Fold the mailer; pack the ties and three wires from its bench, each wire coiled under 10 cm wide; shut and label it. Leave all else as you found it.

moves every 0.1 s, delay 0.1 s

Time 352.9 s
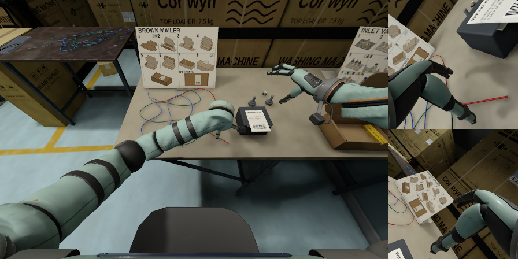C553 R563568346468576557457435563081t513489603i518590604m504589605e631539249 L523618342500600500484500401080t513510603i518410604m503410605e450591295 E500549

R488510492496482496500e496491512
R495517489491484492500e497490509
R503524488488487489500e497492508
R510527487485490486500
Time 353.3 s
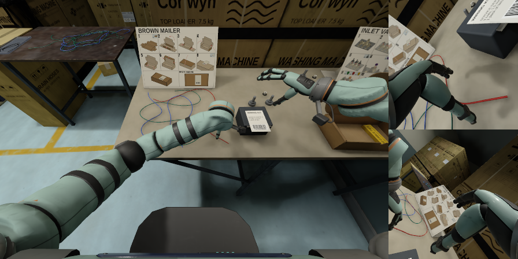C553 R558572343458580543440440552081t513489603i518590604m504589605e629535253 L523618342500600500484500401080t513510603i518410604m503410605e450591294 E500549

R517528488484493484500
R523526489484497483500
R527523490485501483500
R527519492487503484500
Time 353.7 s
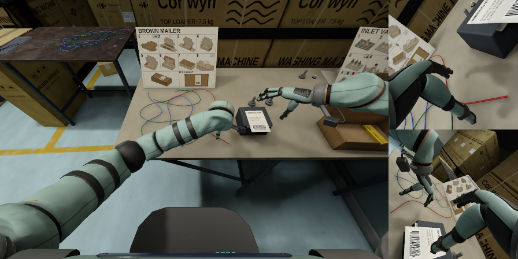C553 R566586337474595519424467556081t513489603i518590604m504590605e628531256 L523618342500600500484500401080t513510603i518410604m503410605e450591294 E500549

R525514493489504486500
R522510495492504488500
R517506497494504491500
R510503497496503494500
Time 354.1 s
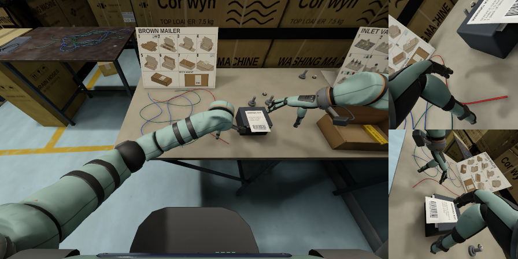C553 R578594334494600504423493563081t513490603i518590604m504590605e627529256 L523618342500600500484500401080t513510603i518410604m503410605e450591295 E500549

R504500498e498496503
hold
R499498499500500499500
hold
